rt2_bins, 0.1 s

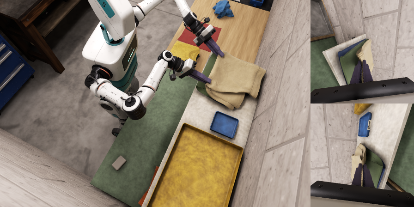R 598 -49 431, 90 4 -43, -43 9 -90, 6. L 633 142 432, 83 -37 -42, 42 -8 90, 7. Base. Camera 515 -654 1298, -14 41 -90, 95 31 -1

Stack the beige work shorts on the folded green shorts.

0 126 128 126 128 130 128 246 126 128 126 129 129 128 243 128 128 128
